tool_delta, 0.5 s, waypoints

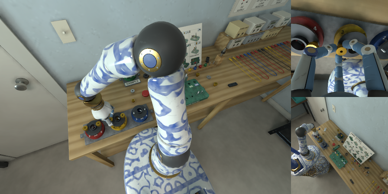R -190 598 275, 10 100 1, 100 -10 2, 21, tips 0 -15 145, 21 4 146, -17 8 147. Base. Head -22 55. Camera 676, 0 82 57, 100 0 0

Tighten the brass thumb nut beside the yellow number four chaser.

R499502500500500500516t500488502i502508501m494507500 B500500500
